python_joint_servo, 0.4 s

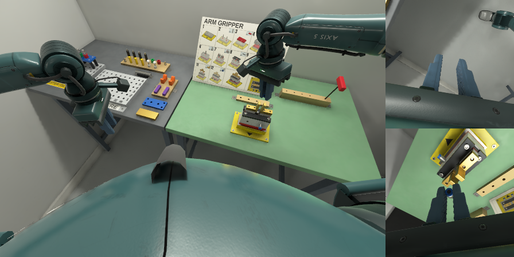R joints 99 48 -107 96 -91 95 -70, 467 -298 195, -10 -26 -96, 88 43 -21, 11. L joints 91 54 -96 118 -92 85 -26, 399 211 182, 0 0 -100, -100 -1 0, 24. Torso joints 490. Base. Head -6 55. Camera 101 -8 557, 57 -6 -82, -11 -99 0
right.servo_j([1.737, 0.835, -1.862, 1.674, -1.580, 1.654, -1.228])
right.gripper.move(0.011)
left.servo_j([1.586, 0.945, -1.675, 2.053, -1.606, 1.489, -0.456])
left.gripper.move(0.024)
torso.move(0.490)
base.move(0.000, 0.000, 0.000)
head.move(-0.108, 0.958)

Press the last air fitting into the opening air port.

right.servo_j([1.683, 0.718, -2.066, 2.141, -2.091, 1.676, -1.041])
right.gripper.move(0.000)
left.servo_j([1.586, 0.944, -1.675, 2.052, -1.607, 1.488, -0.455])
head.move(-0.108, 0.957)
